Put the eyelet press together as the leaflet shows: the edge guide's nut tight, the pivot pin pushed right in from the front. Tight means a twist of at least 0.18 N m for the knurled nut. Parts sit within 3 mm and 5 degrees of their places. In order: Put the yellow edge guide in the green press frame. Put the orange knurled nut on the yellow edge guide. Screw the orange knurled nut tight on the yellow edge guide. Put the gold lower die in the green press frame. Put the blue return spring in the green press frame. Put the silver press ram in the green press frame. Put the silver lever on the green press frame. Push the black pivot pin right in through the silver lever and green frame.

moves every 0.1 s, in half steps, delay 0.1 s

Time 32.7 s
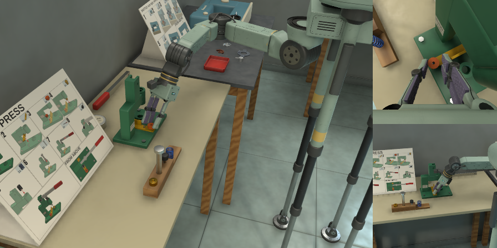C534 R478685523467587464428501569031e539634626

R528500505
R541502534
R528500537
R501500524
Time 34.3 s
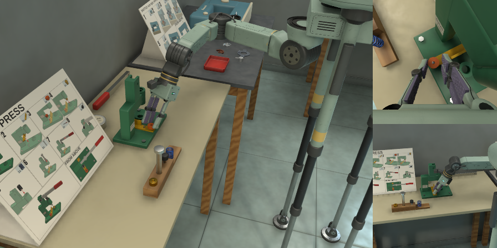C534 R478685523467587464428501569031e539634626

R528500505
R541502534
R528502537
R501500524
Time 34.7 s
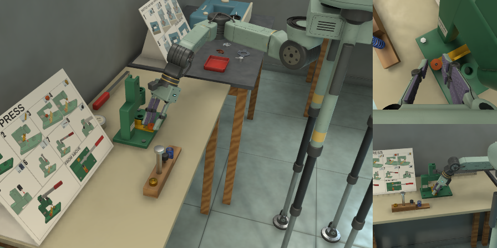C534 R481685524466587465428499570032e540634628

R474500495
R463500468
R476500461
R497500474
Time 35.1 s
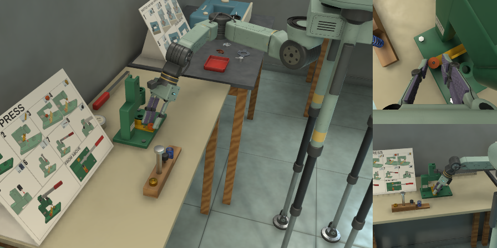C534 R478685523467587464428501569031e539634626

R526500505
R541502534
R528502539
R505500526
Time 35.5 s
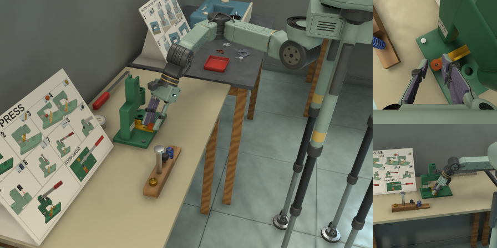C534 R481685524465587465428500569032e540634628

R474500495
R463502468
R472504459
R491508468
